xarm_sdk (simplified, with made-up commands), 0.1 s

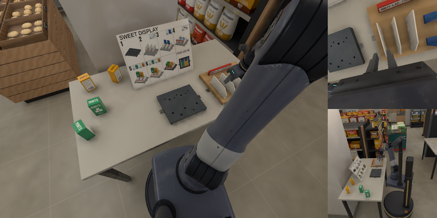R 435 -264 993, 27 8 -96, 27 -96 -1, 25. Base. Head -9 58. Camera 9 142 1505, 52 -8 -85, -16 -99 0
arm.set_servo_cartesian([435.5, -264.3, 992.9, -179.7, -16.2, 15.5])
arm.set_gripper_position(196)
base.move(0.0, 0.0, 0.0)
head.move(-9.2, 58.5)

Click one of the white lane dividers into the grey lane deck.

arm.set_servo_cartesian([439.1, -263.1, 981.4, -179.6, -17.3, 15.5])
head.move(-9.3, 58.4)
